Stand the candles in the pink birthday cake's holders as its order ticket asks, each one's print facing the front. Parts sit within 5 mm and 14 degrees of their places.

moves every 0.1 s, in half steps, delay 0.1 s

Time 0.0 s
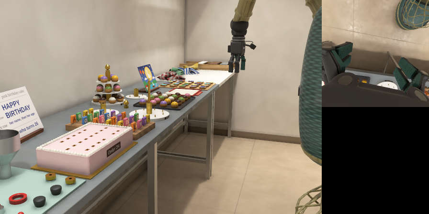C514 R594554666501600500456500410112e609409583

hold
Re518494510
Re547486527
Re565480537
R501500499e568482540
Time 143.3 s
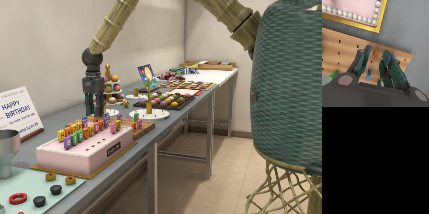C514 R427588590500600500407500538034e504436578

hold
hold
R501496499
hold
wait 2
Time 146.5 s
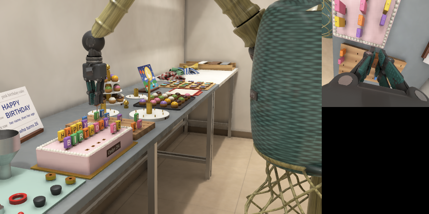C514 R434571567500600501407499536011e515423564

R535500390
R533502388e517488438
R533502391499498501500
R530500400
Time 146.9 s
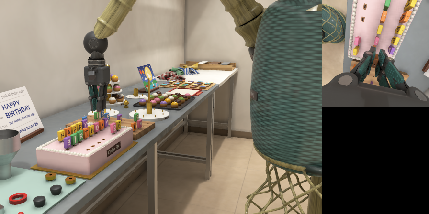C514 R442571543500600501406500535011e518420548

R529500410
R524500422
R519502436499498499500
R514500455e504500482
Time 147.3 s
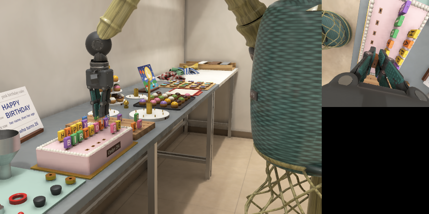C514 R447571525499600500406499534011e523418535

R510500470
R504500484
R501500493
hold
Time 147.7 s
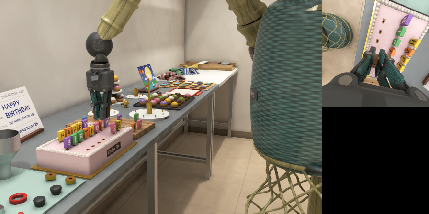C514 R449571519500600500406500534011e524418531

hold
hold
hold
R500516500
R500534500
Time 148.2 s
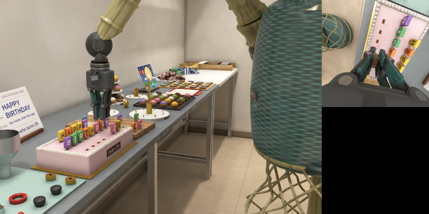C514 R449571519500600500406500534011e524418531

R500542500
R500540500
R501532501
R500528500
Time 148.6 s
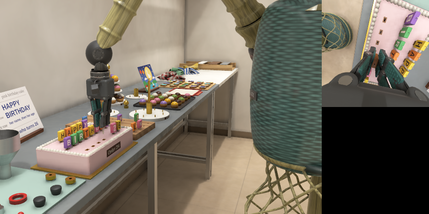C514 R449579519500600500406500534011e519422530

R500526500
R501526499
R500524500
R500520500
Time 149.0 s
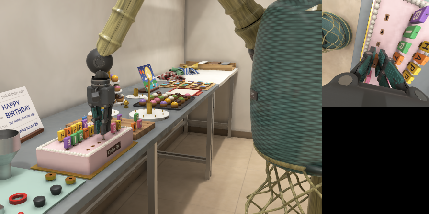C514 R449585519500600500406500534011e515426529

hold
R500504500
hold
hold
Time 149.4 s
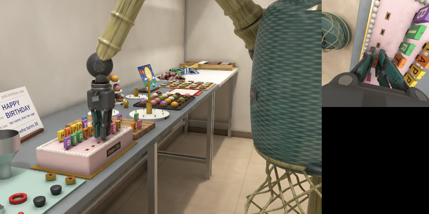C514 R449588519500600500406500534011e513427529

hold
R500500500500500500523
hold
hold
hold
